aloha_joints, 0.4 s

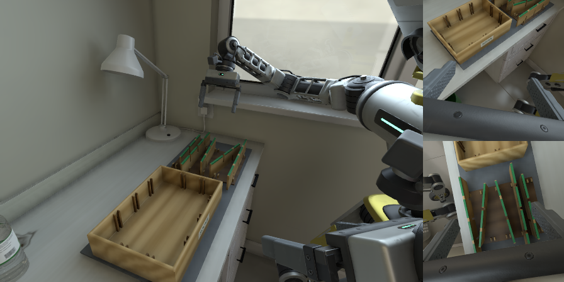R joints 67 61 -40 90 -81 102 -45, 469 -318 239, 13 43 -89, 96 -29 0, 110. L joints 8 60 27 136 -74 88 -23, 329 228 266, 38 -66 -65, -91 -39 -14, 110. Torso joints 358. Camera 449 420 492, 4 -88 -47, -100 -7 4
[0.146, 1.041, 0.475, 2.378, -1.288, 1.537, -0.398, 1.00, 1.177, 1.071, -0.694, 1.564, -1.409, 1.774, -0.792, 1.00, 0.358]

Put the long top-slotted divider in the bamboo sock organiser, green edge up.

[0.147, 1.041, 0.475, 2.378, -1.288, 1.536, -0.398, 1.00, 1.126, 0.968, -0.752, 1.438, -1.503, 1.678, -0.890, 0.30, 0.358]
